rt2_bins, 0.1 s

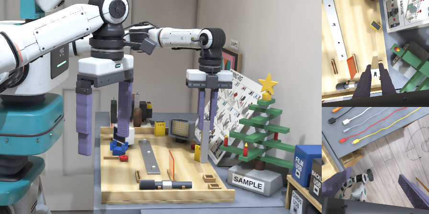R 330 -389 252, 0 0 -100, -42 -91 0, 128. L 569 51 169, 0 0 -100, 99 15 0, 19. Base. Camera 450 -1255 535, -1 97 -24, 100 3 5

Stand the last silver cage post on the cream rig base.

0 128 128 128 128 128 128 0 118 147 127 128 128 128 240 128 128 128
